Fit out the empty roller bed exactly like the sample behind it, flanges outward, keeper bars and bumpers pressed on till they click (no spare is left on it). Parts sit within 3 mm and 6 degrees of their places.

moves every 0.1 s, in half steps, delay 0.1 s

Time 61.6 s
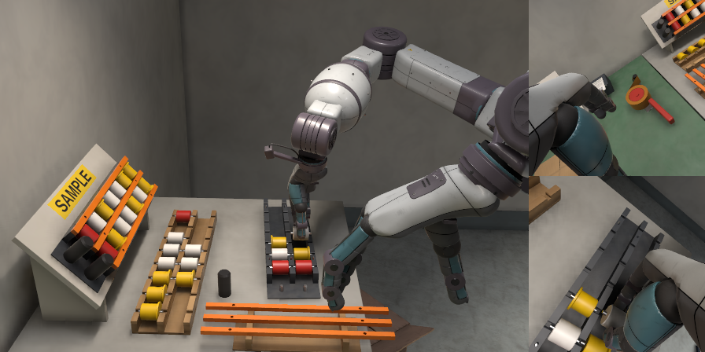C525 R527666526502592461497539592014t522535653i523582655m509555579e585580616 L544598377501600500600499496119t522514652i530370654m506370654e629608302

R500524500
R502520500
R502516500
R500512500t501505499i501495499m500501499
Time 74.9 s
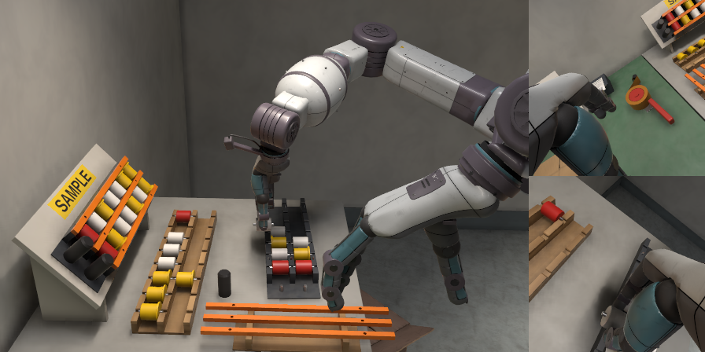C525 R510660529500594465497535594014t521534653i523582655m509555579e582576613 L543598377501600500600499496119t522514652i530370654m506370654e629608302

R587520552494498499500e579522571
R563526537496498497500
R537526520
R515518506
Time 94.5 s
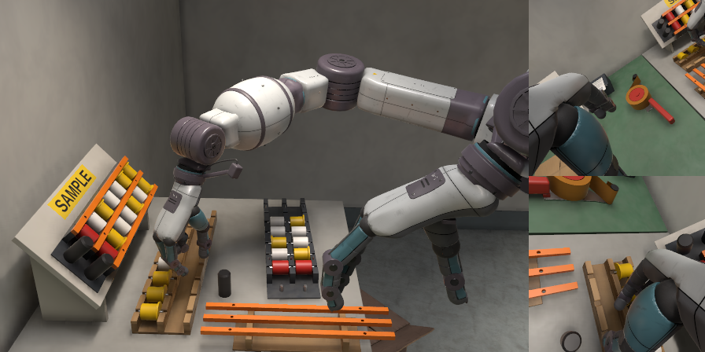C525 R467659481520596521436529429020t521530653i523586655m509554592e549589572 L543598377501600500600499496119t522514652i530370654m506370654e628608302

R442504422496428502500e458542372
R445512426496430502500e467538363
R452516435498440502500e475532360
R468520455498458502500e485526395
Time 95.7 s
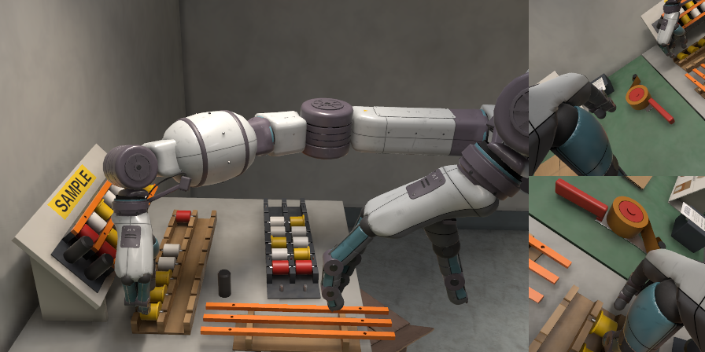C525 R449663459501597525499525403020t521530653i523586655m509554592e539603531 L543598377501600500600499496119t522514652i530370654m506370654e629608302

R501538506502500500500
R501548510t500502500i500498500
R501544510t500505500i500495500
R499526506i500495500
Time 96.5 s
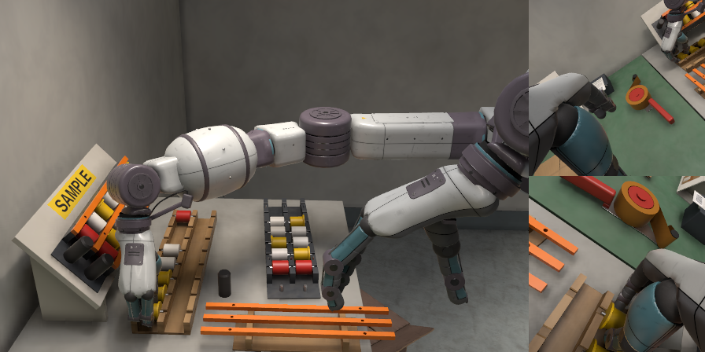C525 R450673461501597526499526403015t521533654i523582655m509554592e539608532 L544598377501600500600499496119t522514652i530370654m506370654e629608302

R500498500
R500486500t501509498i501492498m500500496
R500470502m500500496e500478504
R503444506500504500500m500500496e502464514
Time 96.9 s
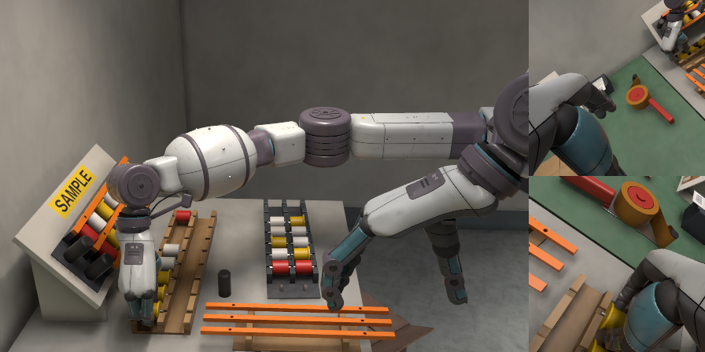C525 R450671461501597526499526403013t521534653i523581655m509554587e539607532 L543598377501600500600499496119t522514652i530370654m506370654e629608302

R508430513500512500500m500500496e504458534
R520444534500530500500e510460579
R533472558502550500500m500500496
R544492577502564500500
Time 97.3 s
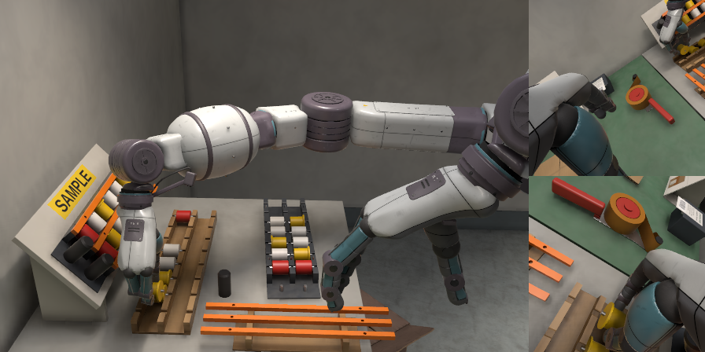C525 R451660464503596526490526404013t521534653i523581655m509554583e540600540 L543598377501600500600499496119t522514652i530370654m506370654e629608302

R546498583502570498500
R548500585500570498500m500501498e541458622
R548500583502570498500
R548498583502572498500
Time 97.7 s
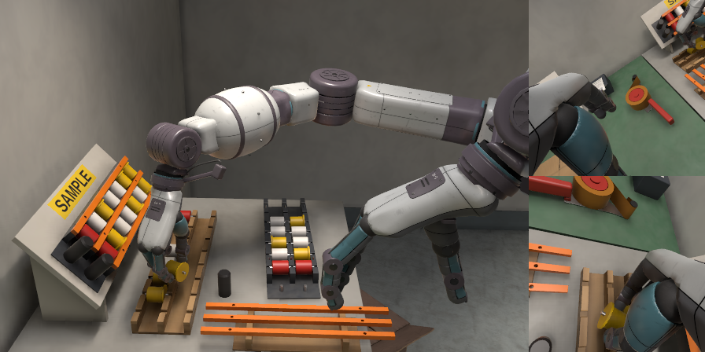C525 R463659482517596523442528423014t521534653i523581655m509554580e549590572 L543598378501600500600499496119t522514652i530370654m506370654e629609302

R548500583500572496500
R547500587500572496500e550466583
R549500587502572496500e551464574
R548498585502572496500e548468565
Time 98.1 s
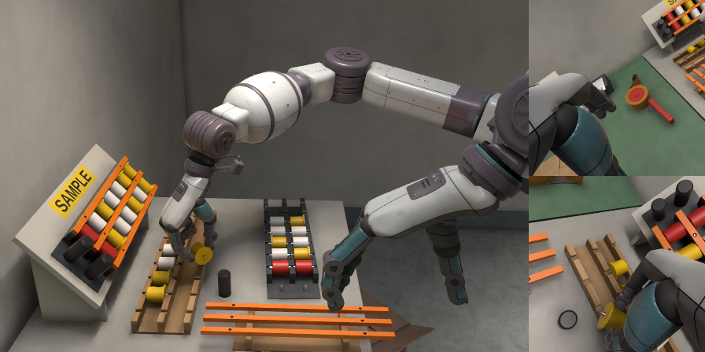C525 R473660499527595512413530462014t521534653i523581655m509555579e560583589 L543598377501600500600499496119t522514652i530370654m506370654e628609302

R550498585502572496500e550472562
R551500587501572494500e549478559
R551500587499570494500e549482555
R549500587499570494500e551486554
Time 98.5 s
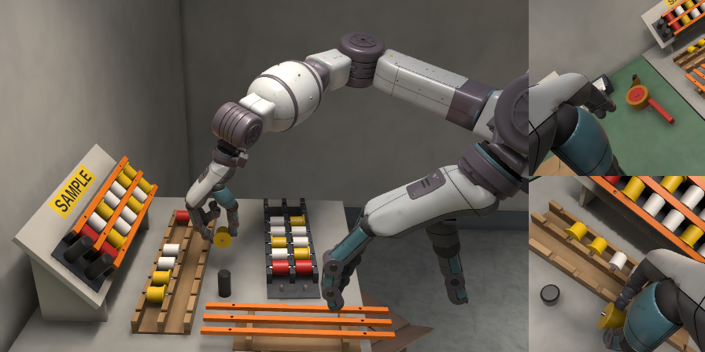C525 R484659516532595496406532509014t521534653i523581655m509555579e571579602 L544598377501600500600499496119t522514652i530370654m506370654e628609302

R549500587500572496500e551492552
R551500587500572496500e550492548
R553500586499572494500
R553498586499570494500
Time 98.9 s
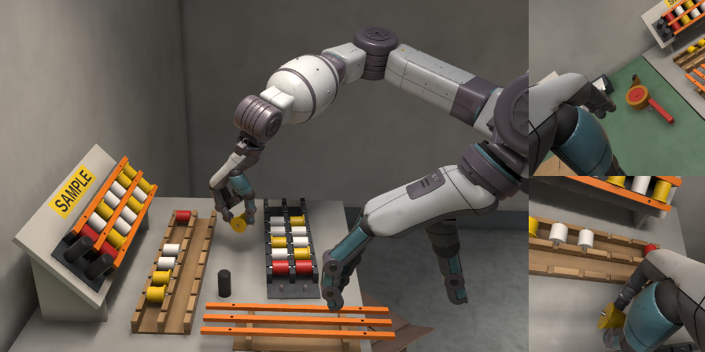C525 R493660531529594481419534549014t521534653i523581655m509555579e579578610 L543598377501600500600499496119t522514652i530370654m506370654e628609302

R553502586499570494500
R553500586500570496500e556504544
R552502584498572496500e557502541
R552508580498568496500
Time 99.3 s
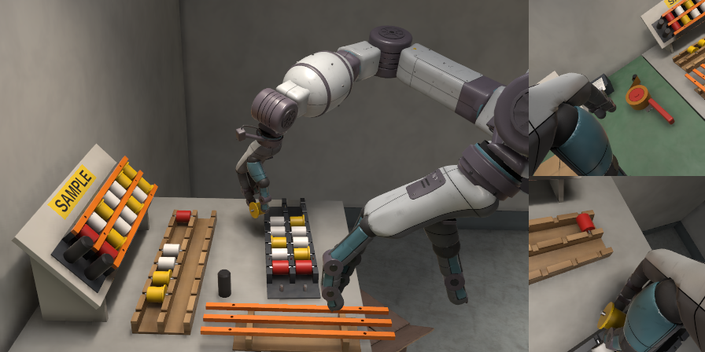C525 R505659550515593466459537583014t521534653i523581655m509555579e595579623 L543598377501600500600499496119t522514652i530370654m506370654e629608302

R549516573498562496500
R535526554500544496500
R518526530500526496500
R505518511
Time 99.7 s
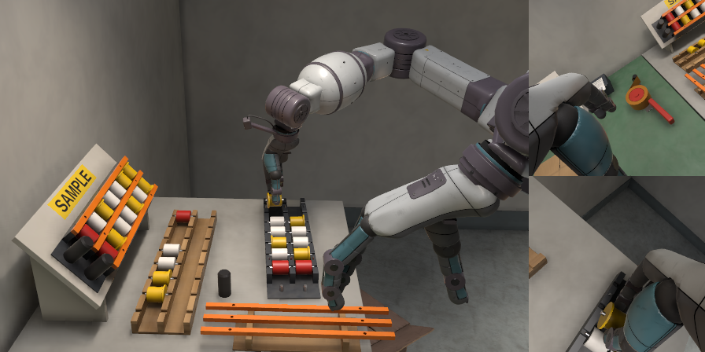C525 R513662562502592461491539592014t521534653i523581655m509555579e603583629 L544598377501600500600499496119t522514652i530370654m506370654e629608302

R500506502502504498500
R500500500
hold
hold
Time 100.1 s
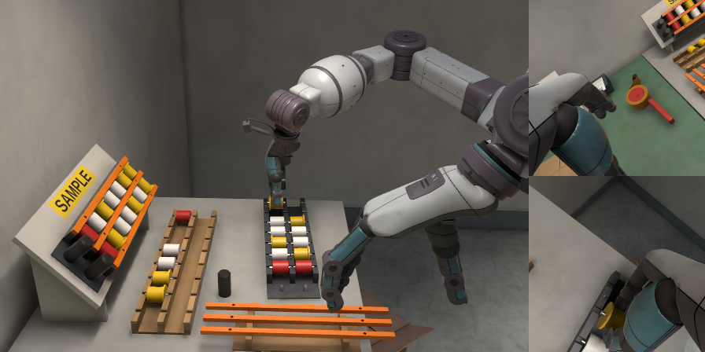C525 R514664563501592461497539592014t521534653i523581655m509555579e603584629 L543598377501600500600499496119t522514652i530370654m506370654e628608302

R500506502500502498500
R500512504500504496500
R500520504
R500524502
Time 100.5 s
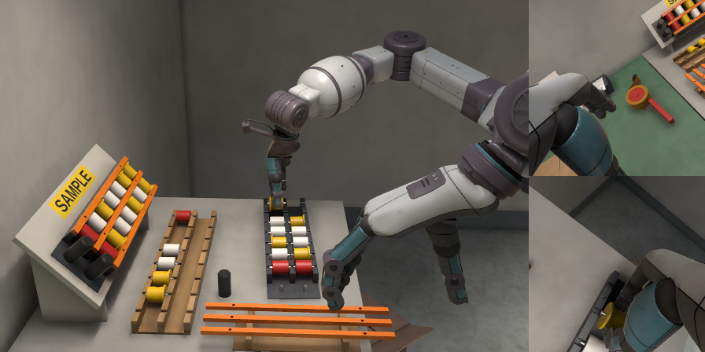C525 R514666564502592461499539592014t521534653i523581655m509555579e602585629 L543598377501600500600499496119t522514652i530370654m506370654e628608302

R500528502e496504498
R498526500e496502498
R498520500
R500514500t501506499i501494499m500501500
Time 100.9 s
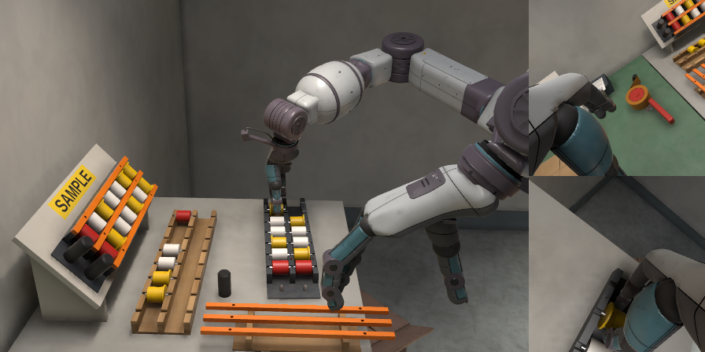C525 R514671564503592461499539592014t521534653i523581655m509555579e601586628 L543598377501600500600499496119t522514652i530370654m506370654e629608302

R500508500t500502500i500498500
R500504500t500499500i500501500m500499500
R500502500m500499500
Rt500499500i500501500
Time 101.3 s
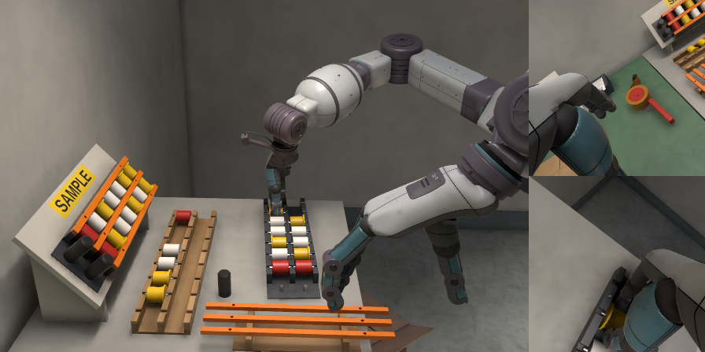C525 R514673564502592461499539592016t521532653i523582655m509555579e601586629 L543598377501600500600499496119t522514652i530370654m506370654e629608302

Rt500499500i500501500
Rt500497500i499503500
hold
Rm500500504
Ri500502500m500500506
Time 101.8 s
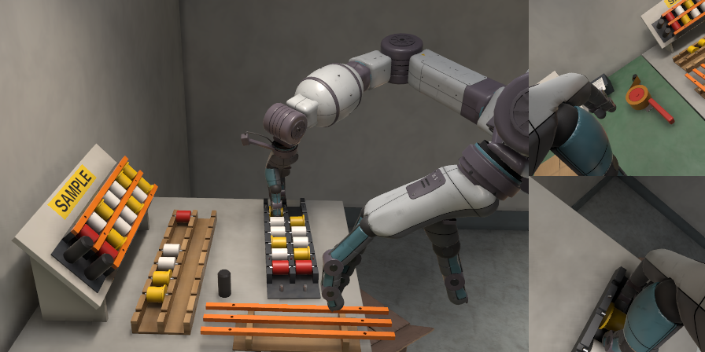C525 R514673564502592461499539592020t521530653i522585655m509554580e601586629 L543598377501600500600499496119t522514652i530370654m506370654e629608302

R500490502
R499474506m500500502
R495448509m500500503
R489430507t501500500m500500505e506474497
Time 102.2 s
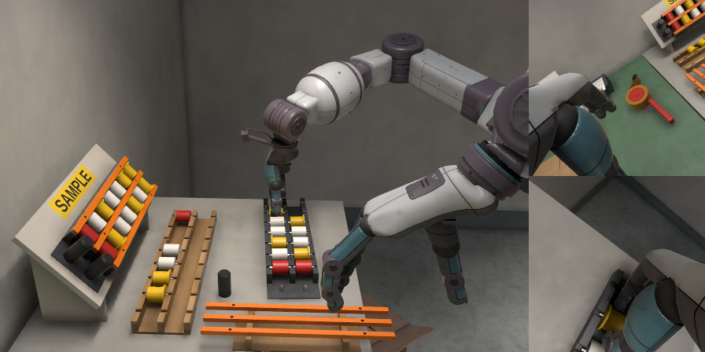C525 R513668565502592461499539592021t521529653i522587655m509554585e603585629 L543598377501600500600499496119t522514652i530370654m506370654e629608302

R468440488502500500500m500500506e480470482
R449466464504500500500i500499500m500499504e447468460
R427488444506502499500m500500503
R416498436506502499500
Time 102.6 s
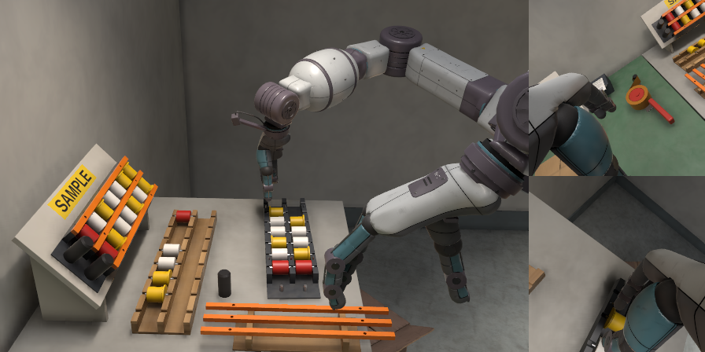C525 R506659561502593462499538593020t522529653i523587655m509554591e598580625 L544598377501600500600499496119t522514652i530370654m506370654e629608302

R413500430506500501500m500501502
R415500430506500501500e414486420
R415498432506502503500e417488415
R413498432506502503500e419492409
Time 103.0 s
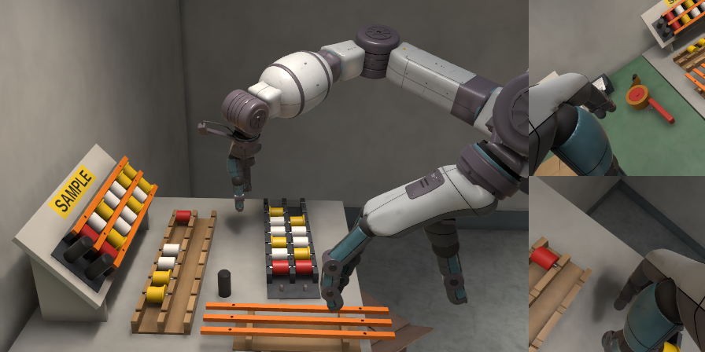C525 R486659546502594467500533594020t522529653i523586655m509554593e575576606 L543598377501600500600499496119t522514652i530370654m506370654e628609302

R413500430506502503500e427498410
R413500430506502501500e428504404
R415500432506502501500e434506401
R415502432506500503500e437508397
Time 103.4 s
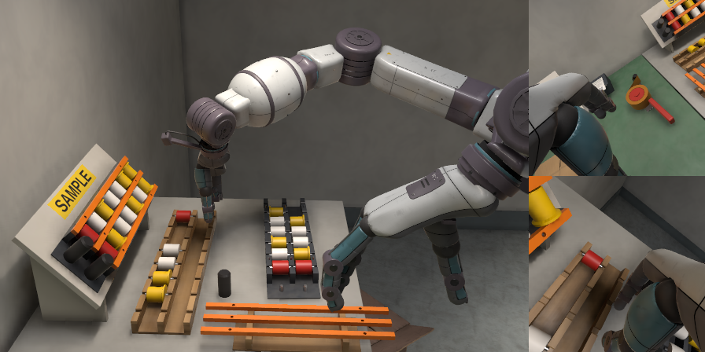C525 R470659534502596471501529596020t522529653i523586655m509555593e563576591 L543598377501600500600499496119t522514652i530370654m506370654e628609302

R420510435506500503500e441516396
R427520442506502503500e452522405
R447520460504502503500
R469514478
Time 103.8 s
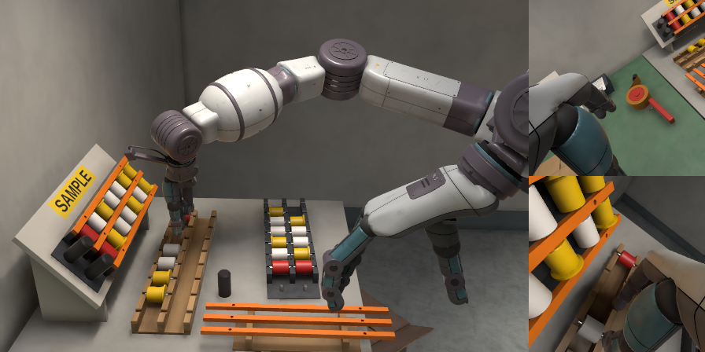C525 R454662520502597475502525597020t522529653i523586655m509555593e549581567 L543598377501600500600499496119t522514652i530370654m506370654e628608302

R489506493
hold
hold
hold
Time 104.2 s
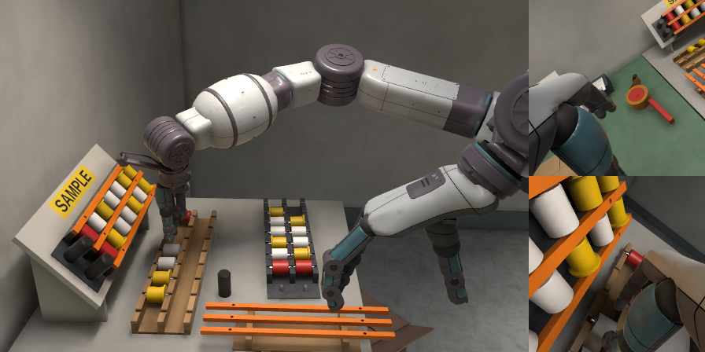C525 R452663520501597475501525597020t522529653i523586655m509555593e548582565 L544598377501600500600499496119t522514652i530370654m506370654e629608302

R498508500
R496518498
R497536494
R499546488502500502500t500502500i500497500
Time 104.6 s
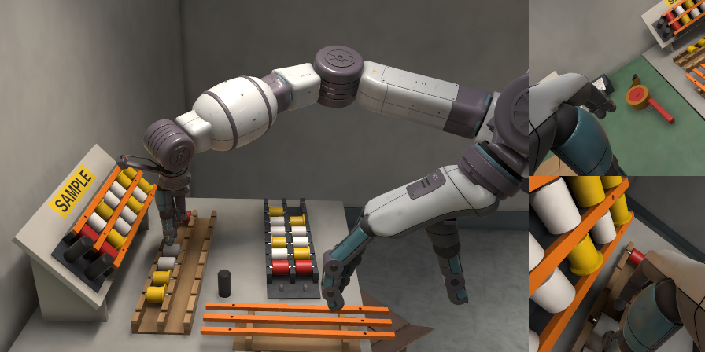C525 R452665519500597475501525597020t522529653i523586655m509555593e548583565 L544598377501600500600499496119t522514652i530370654m506370654e629608302

R501542490t500505500i501494500
R501528492i501493500
Rt500505500i501494500
Rt500502499i500497499
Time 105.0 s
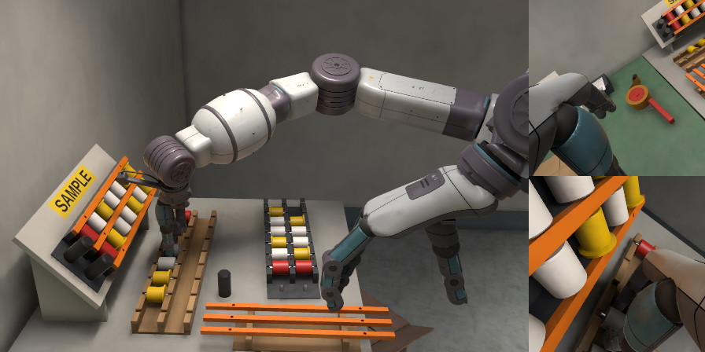C525 R452673517500597476501524597015t522532654i523581656m509555593e547587563 L543598377501600500600499496119t522514652i530370654m506370654e629608302

Rt500506498i500494498m500500497
Rt500507498i501493498m500499496
R498498500
R500484500t501508499i501493498m500500496
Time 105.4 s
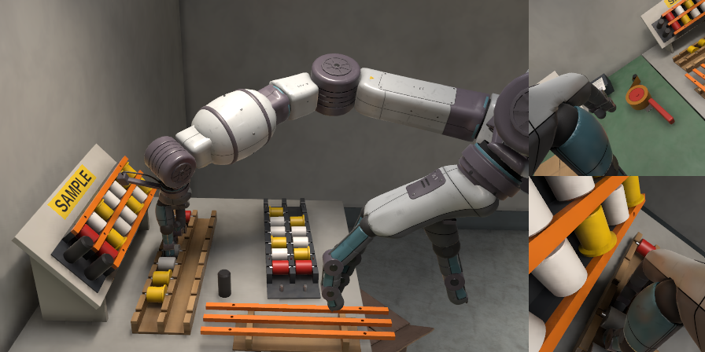C525 R452673517500597476501524597014t521533653i523581655m509554589e547587563 L543598377501600500600499496119t522514652i530370654m506370654e629608302

R502468500m500500496e506476501
R509442505498500500500m500500496
R520430512m500500496
R546444533498500500500
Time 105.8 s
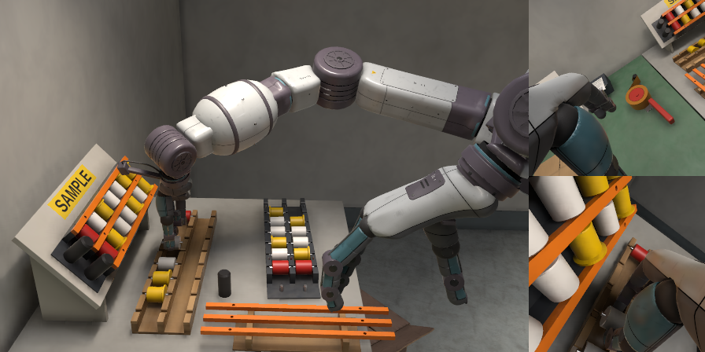C525 R453665518500597475501525597014t521533653i523580655m509554585e548583564 L543598377501600500600499496119t522514652i530370654m506370654e628609302

R574476547496498498500m500500496e545470589
R592494561494498499500e557476608
R598500565494498499500m500501497e566482611
R601502566494498499500e569490608
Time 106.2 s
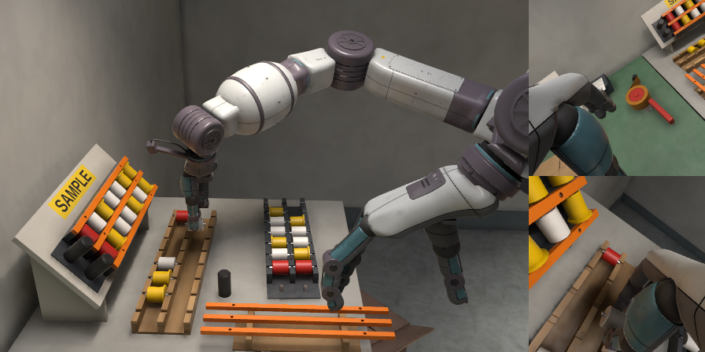C525 R470659529499596472500528596014t521533653i523580655m509554580e560576586 L543598377501600500600499496119t522514652i530370654m506370654e629609302

R601502566494496497500e577496608
R601500566494496497500e581498601
R601502566494498497500e582506595
R601502566494498497500e588510592
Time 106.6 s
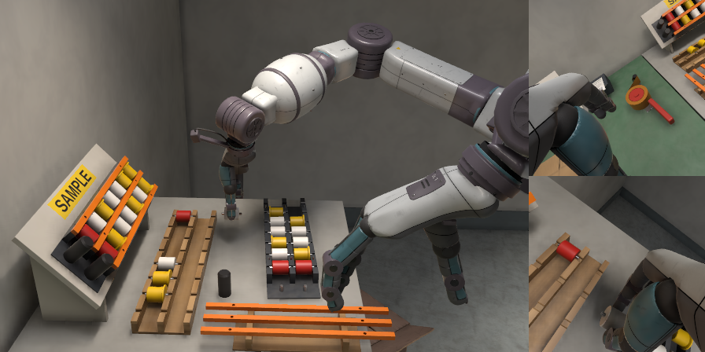C525 R488659540499595469498531595014t521533653i523580655m509555580e572575602 L543598377501600501600499496119t522514652i530370654m506370654e629609302

R603502566494498497500e593516589
R603502566494498497500e599518585
R600504564494498497500e602524580
R596510563494496497500e601526570
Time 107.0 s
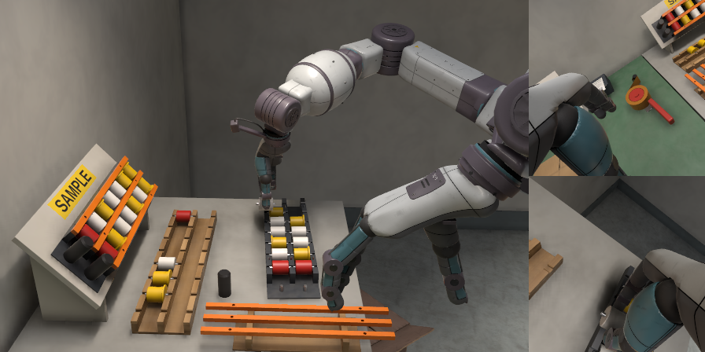C525 R512659555500593464497536593014t521533653i523580655m509555580e597579624 L543598377501600500600499496119t522514652i530370654m506370654e629608302

R590518560
R566526542496498498500
R537528526
R513520510
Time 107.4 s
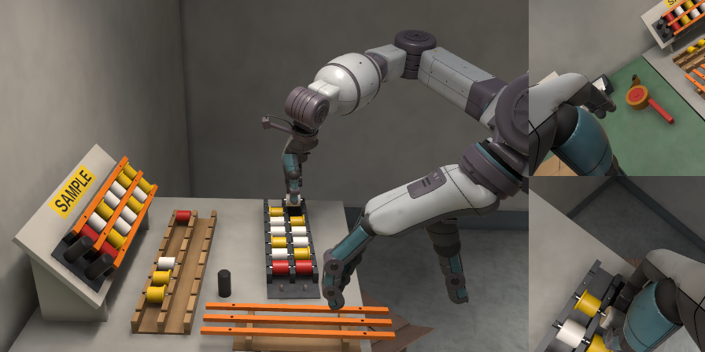C525 R525663563500592461495539592014t521533653i523581655m509555580e611584633 L544598378501600500600499496119t522514652i530370654m506370654e628609302

hold
R500500498500500498500
hold
hold
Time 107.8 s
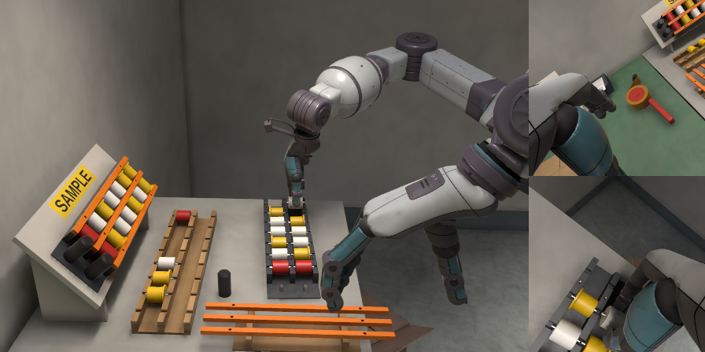C525 R526664564502592461496539592014t521533653i523581655m509555580e613586634 L543598377501600500600499496119t522514652i530370654m506370654e628609302

R500510504500504498500
R500520504500508496500
R500526504
R500524500
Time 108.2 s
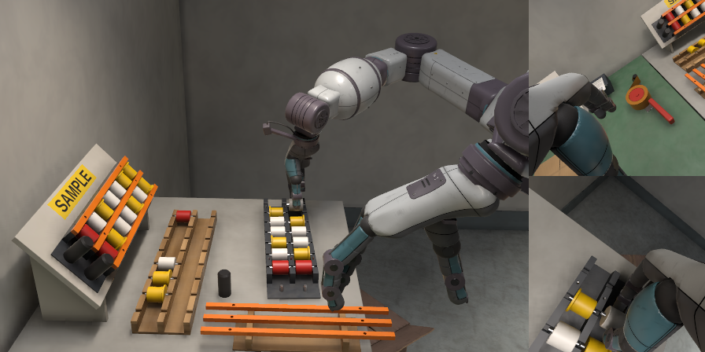C525 R526667565502592461500539592014t521533653i523581655m509555580e612586634 L543598377501600500600499496119t522514652i530370654m506370654e628609302

R500522500
R502520500
R502516502
R500512500t501506499i501495499m500501499
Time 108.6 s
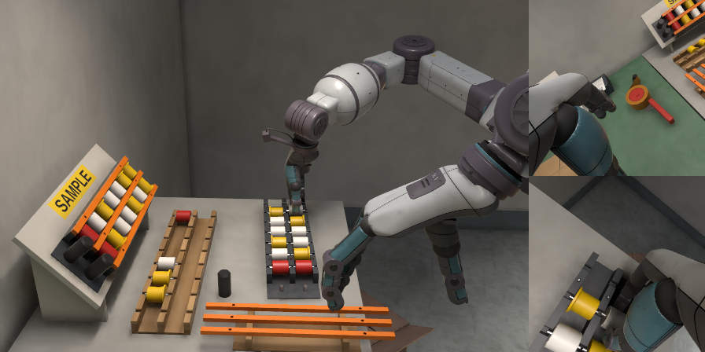C525 R527672565502592461500539592014t522533653i523580655m509555580e611588634 L543598377501600500600499496119t522514652i530370654m506370654e628609302

R500508500t500502500i500498500m500500499e498496498
R500506500t500499500i500501500m500499500
Rm500499501
Rt500499500i500501500
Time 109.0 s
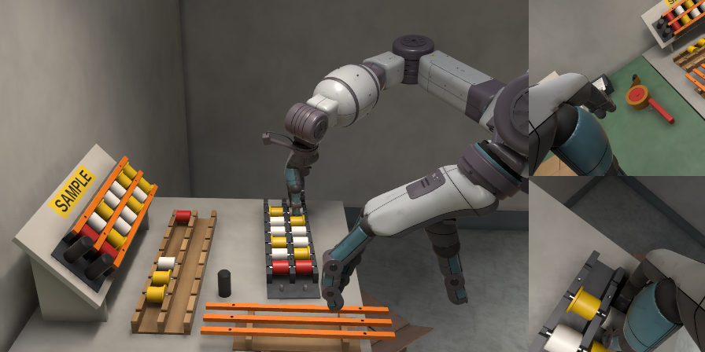C525 R527673565502592461500539592016t521531654i523582655m509555579e611588634 L543598377501600500600499496119t522514652i530370654m506370654e628609302

Ri500501500
Rt500497500i499503500
hold
hold
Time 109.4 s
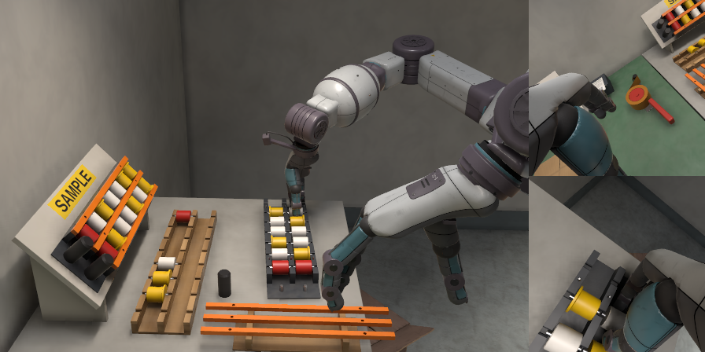C525 R527673565502592461500539592020t521529654i523583655m509555580e611588634 L543598377501600500600499496119t522514652i530370654m506370654e628609302

Rt501500500i500502500
Ri500502500
R500492502
R500478504
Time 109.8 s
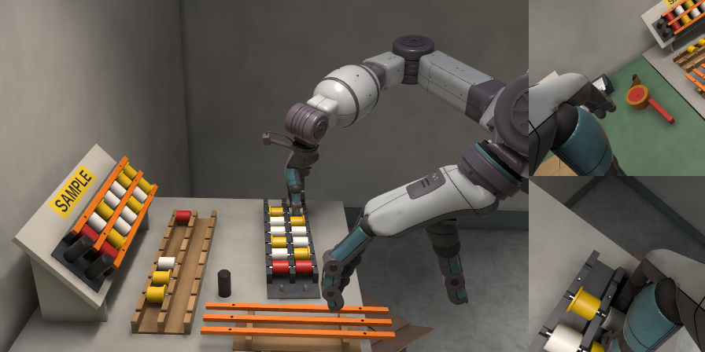C525 R527673565502592461500539592020t522529654i523584655m509555580e611588634 L543598377501600500600499496119t522514652i530370654m506370654e628609302

R497454506500498500500i500501500m500500503
R493430507500494500500t500501500m500500507
R481434490502478500500m500500507e493474493
R461460464502458500500m499500508e463468476
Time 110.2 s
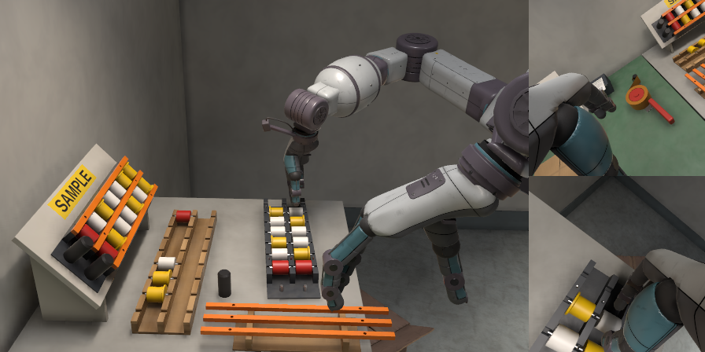C525 R525661565504592461494539592020t522530654i523586655m509555586e612585634 L544598377501600500600499496119t522514652i530370654m506370654e628608302

R444486438504442500500m499500506e439470465
R437498425504434502500m500499504e430478458
R434500419502428504500t499500500m500500502e430480454
R436500419502426504500
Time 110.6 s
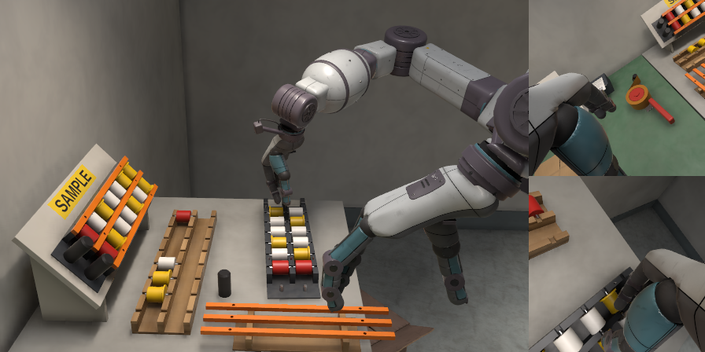C525 R513659552520593469454537581020t522530654i523586655m509554592e599579625 L543598377501600500600499496119t522514652i530370654m506370654e628609302

R436500421500428504500m500501501
R436500419500428504500m500500501e438494453
R436502419500428504500e442492453
R438502417501428506500e444498452
